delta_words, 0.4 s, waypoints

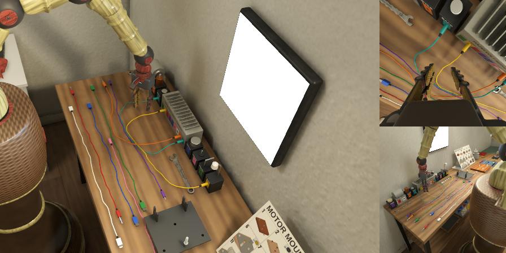R -74 1199 1214, 0 100 -1, 90 -1 -44, 46. Base. Camera 1290, 9 73 67, 99 -12 0

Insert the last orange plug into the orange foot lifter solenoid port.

R left 90 down 3 away 85 ccw 28 B500500500
